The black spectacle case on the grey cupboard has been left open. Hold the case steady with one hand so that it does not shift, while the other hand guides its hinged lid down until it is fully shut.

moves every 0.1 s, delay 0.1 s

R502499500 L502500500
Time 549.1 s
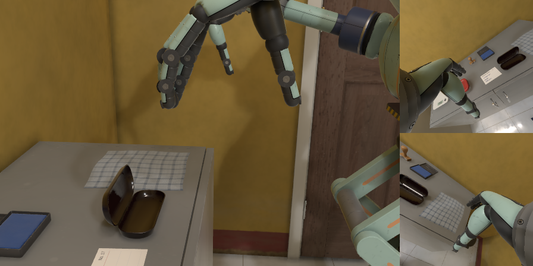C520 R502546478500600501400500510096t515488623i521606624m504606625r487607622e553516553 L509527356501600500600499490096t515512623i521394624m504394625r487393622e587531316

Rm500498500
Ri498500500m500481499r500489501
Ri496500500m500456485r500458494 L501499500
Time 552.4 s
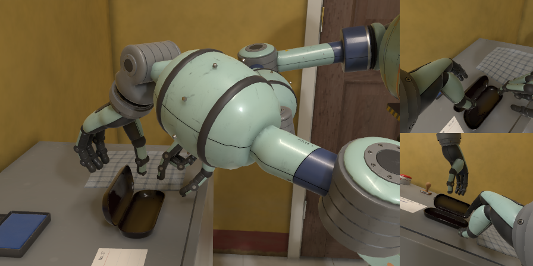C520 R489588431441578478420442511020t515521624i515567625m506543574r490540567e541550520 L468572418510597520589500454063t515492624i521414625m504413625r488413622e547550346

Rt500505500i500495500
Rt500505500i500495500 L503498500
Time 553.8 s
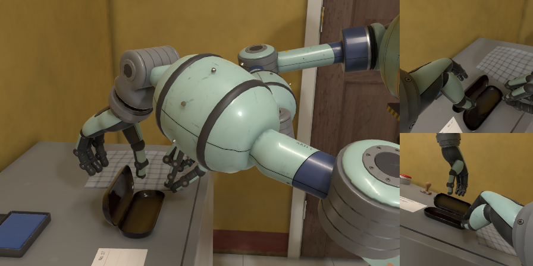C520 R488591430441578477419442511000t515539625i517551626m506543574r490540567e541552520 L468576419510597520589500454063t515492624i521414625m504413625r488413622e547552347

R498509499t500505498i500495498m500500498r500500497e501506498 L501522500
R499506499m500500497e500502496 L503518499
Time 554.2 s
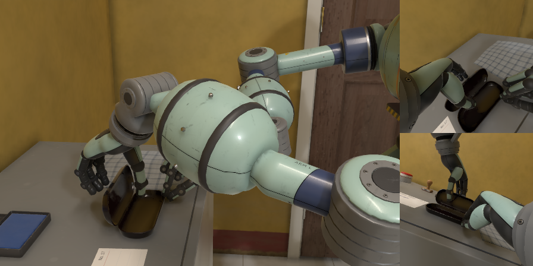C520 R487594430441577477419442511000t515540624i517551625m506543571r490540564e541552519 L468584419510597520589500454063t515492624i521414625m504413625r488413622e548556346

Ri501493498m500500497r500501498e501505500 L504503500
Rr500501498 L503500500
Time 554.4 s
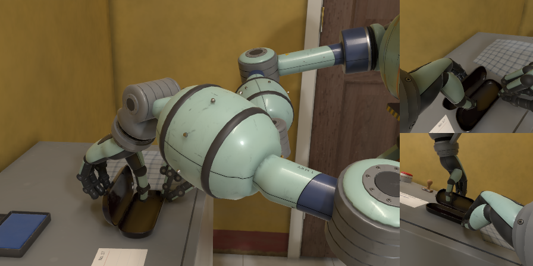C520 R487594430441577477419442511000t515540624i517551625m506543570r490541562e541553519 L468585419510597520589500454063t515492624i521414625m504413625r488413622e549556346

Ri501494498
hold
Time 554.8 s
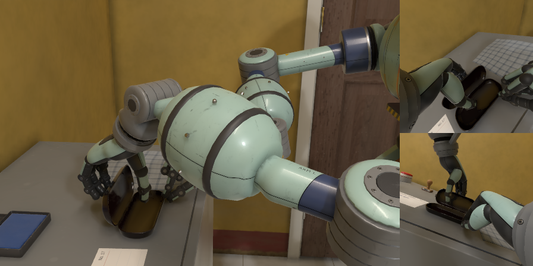C520 R487594430441577477419442511000t514538625i517549625m506543568r490541561e541553519 L469585419510597520589500454063t515492624i521414625m504413625r488413622e549556345

Ri500501500m500500503r500500502 L502498500
Rt500505499i500499500 L505497500
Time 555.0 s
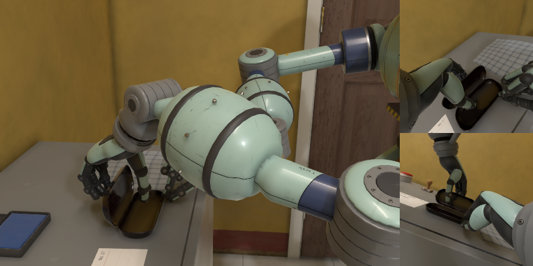C520 R487594430441577477419442511000t514538625i517549625m506543569r490541562e541553519 L469585419510597520589500454063t515492624i521414625m504413625r488413622e549556345

L509495500
Rt500504499i500500499 L511492499
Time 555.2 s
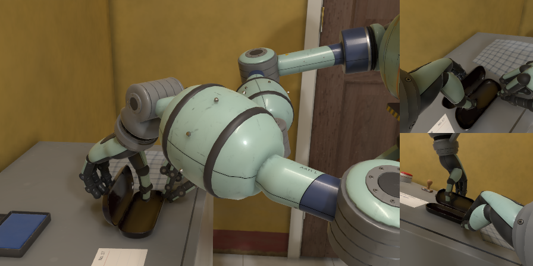C520 R487594430441577477419442511000t514539624i517550625m506543571r490541563e541553519 L470584419510597520589500454063t515492624i521414625m504413625r488413622e550556344

Rt501505498i501495498m500500499 L513491499
Ri501494498m500500498r500500499 L515492499
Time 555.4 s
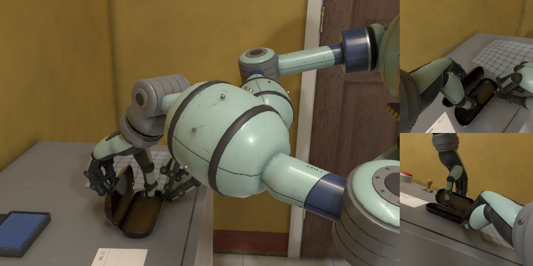C520 R487594430441577477419442511000t514539625i517550625m506543571r490541563e541553519 L473583418510598520589500454063t515492624i521414625m504413625r488413622e551555343

Rt500503499i500501500 L517494499e501497498
Ri500501500m501500500 L518496498
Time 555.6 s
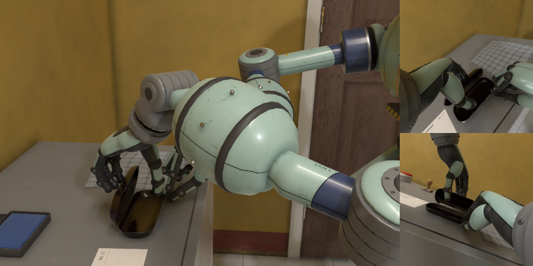C520 R487594430441577477419442511000t514538624i518549625m506543570r490541562e541553519 L476582418510598520589500454063t515492624i521414625m504413625r488413622e552554341

Rt500504499m500500501 L518498498
Rr500500501 L517502498
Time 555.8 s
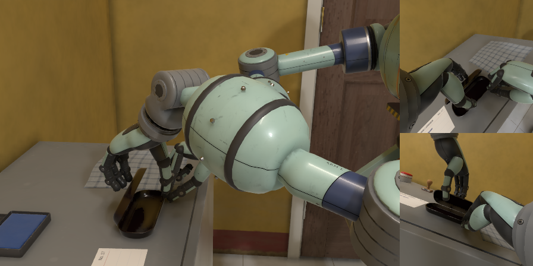C520 R487594430441577477419442511000t514538624i518549625m507543570r490541562e541553519 L480581418510598520589500454063t515492624i521414625m504413625r488413622e554554339

L516504499
R502501500 L514504499
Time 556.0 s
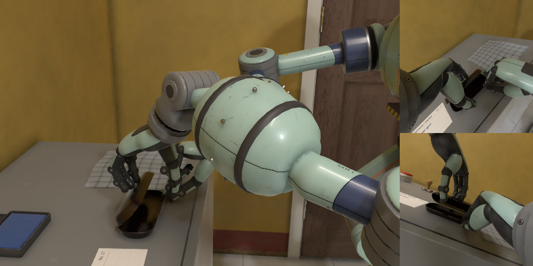C520 R487594430441577477419442511000t514538624i518549625m506543571r490541563e541553519 L483582417510598520589500454063t515492624i521414625m504413625r488413622e556554337

L511504499
R503500500 L508504499
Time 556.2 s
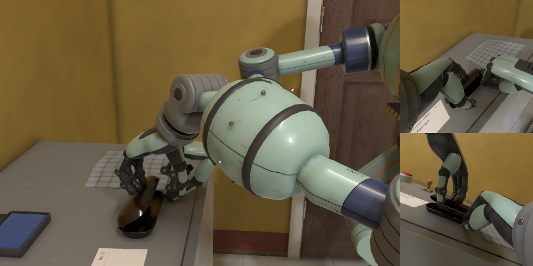C520 R487594430441577477419442511000t514538624i518549625m506543571r490541563e541553519 L485583417510598520589500454063t515492624i521414625m504413625r488413622e558554336

R503500500 L506503500
R504499499 L505502500
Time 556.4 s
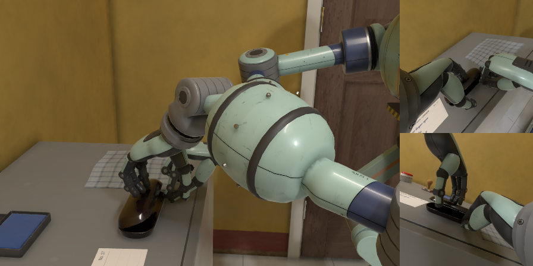C520 R488594430441577477419442511000t514538624i518549625m506543571r490541563e541553519 L486584417510598520589500454063t515492624i521414625m504413625r488413622e558555335

R505498499t501505498i501497498m500500499r500500499 L504502500
R507498499t501504499i500501500 L505503499
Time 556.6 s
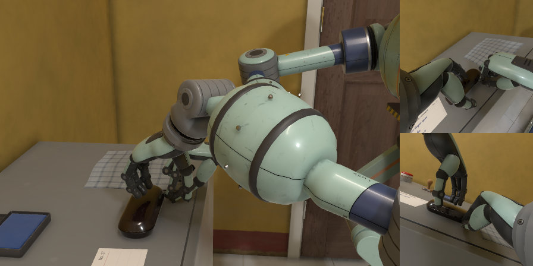C520 R489594430441578477419442511000t514538624i518549625m506543570r490541563e541553519 L487585417510598520589500454063t515492624i521414625m504413625r488413622e559555335

R508498499i500501500 L506504499
R506499500t501505498 L506504499
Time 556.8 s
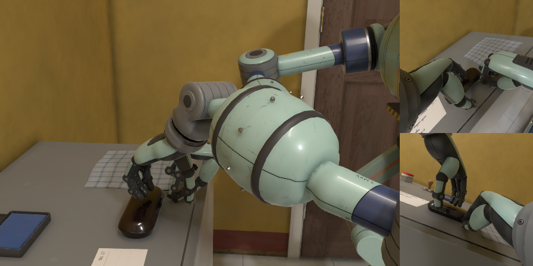C520 R490594430441578477419442511000t514537624i518548625m506543570r490541562e541554519 L488586417510598520589500454063t515492624i521414625m504413625r488413622e560555334

R504500500t500504498 L505504500
R502501500 L504503500
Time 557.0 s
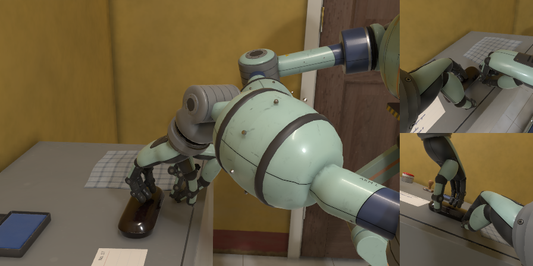C520 R491594430441578477419442511000t514538624i518548625m506543570r490541562e541554519 L489587417510598520589500454063t515492624i521414625m504413625r488413622e560555334

Rt500505499
Rt501505499i500501500m500500499r500500499
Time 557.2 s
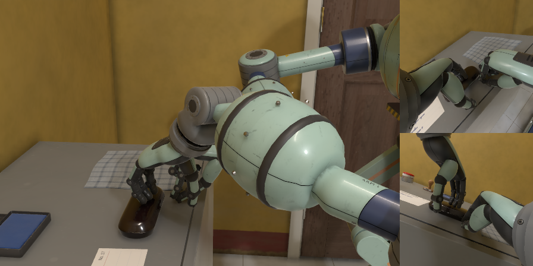C520 R491594430441578477419442511000t514537624i518548625m506543570r490541562e542554519 L489587417510598520589501454064t515492624i521414625m504413625r488413622e561555333

hold
hold
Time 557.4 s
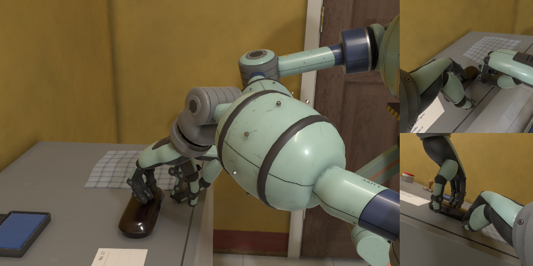C520 R491594430441578477419442511000t514538624i518548625m506543569r490541561e542554519 L489587417509598520589501454064t515492624i521414625m504413625r488413622e561555333

L502501500m500501500
hold
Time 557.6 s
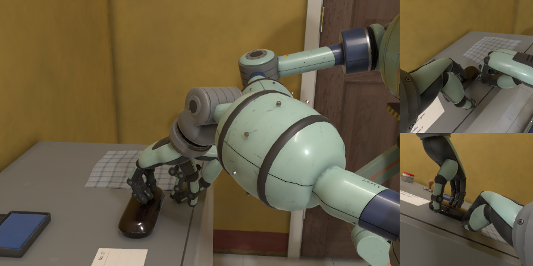C520 R491594430441578477419442511000t514538624i518548625m506543569r490541561e542554519 L489587417509598520589501454064t515492624i521414625m504413625r488413622e561555333

R502498500t500504498 L502500500t500502500i500499500m500500501r500499500
R508491503501500499500 L502490498t500506500i500495500m500496501r500495500
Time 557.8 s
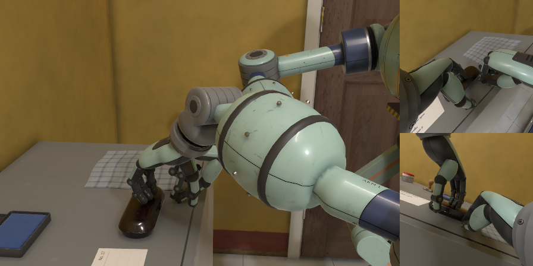C520 R491594430441578477419442511000t514538624i518548625m506543569r490541561e541554519 L489587417509598520589501454064t515492624i521414625m504413625r488413622e561555333

R515482508502501496500i500502500e498487508 L502477495t500509500i500492500m500491501r500492500
R519472514502501494500t500492502i499514503m500500501r500500501e498479514 L502463489t500511500i500489500m500489500r500490500
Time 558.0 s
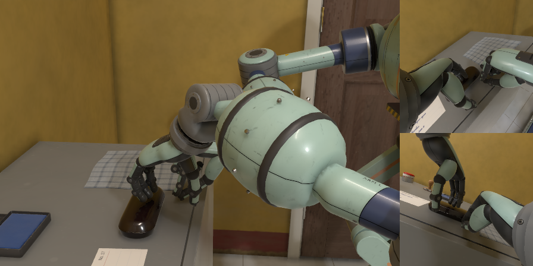C520 R494591432443579478418444510000t514537624i518548625m506543569r490541561e541551521 L489583416510598520589500454073t515497624i521409626m504409626r488409622e560554333

R520464519502501492500t500468503i498539503m500500503r500499503 L504456482t500511500m500489499r500490500
R519459523503501492500t500452499i498551500m500500505r500499505 L506454476t500511499i500492500m500490499r500491500
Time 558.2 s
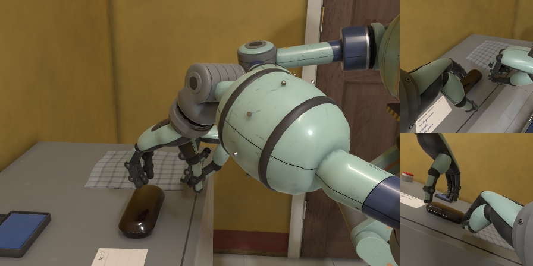C520 R498583436447583480415448510007t514529626i517559627m506543570r490541562e541546525 L490573412510598520589500454087t515504625i521402626m504402626r488402622e561550332

R517460523504501492500t501456496i499549495e502474524 L507458473t500508499i500492499m500492500r500492500
R512468519503500493500t501474495m500500503 L506468475m500495500r500494500e503488496
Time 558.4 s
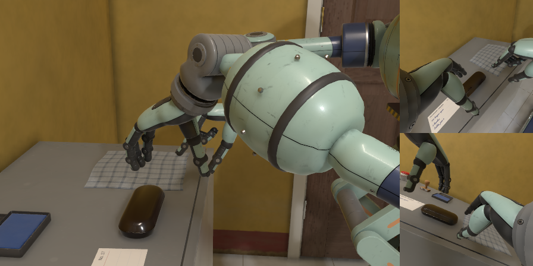C520 R501575441452586482412453509057t514496625i516592627m506543573r490540565e541540529 L491564406510598520589500454096t515511624i521397625m504396625r488397622e563547329

R508477514502500495500i500515496 L506479482i500497499
R504487507501501497500t500498500 L504488490
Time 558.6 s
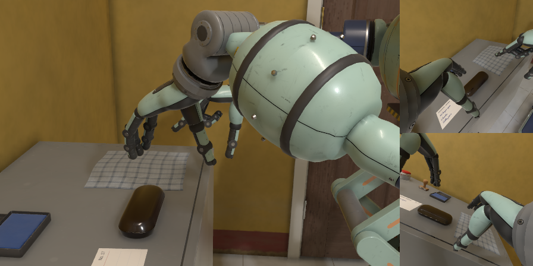C520 R503570444455588483410456509072t515486622i516603625m506543574r490540566e542536532 L492559402510598520589500454096t515512623i521396625m504394625r487393622e565544327

R502496502
hold
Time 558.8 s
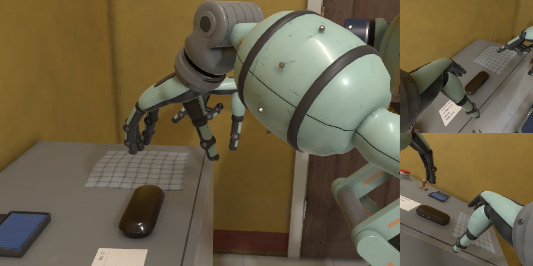C520 R503569445457589484410457509074t515486622i516607623m506543574r490540566e542535532 L492558401510598520589500454096t515512623i521395624m504394625r487393622e566544327

Ri499500500
Rt500501500 L501499500
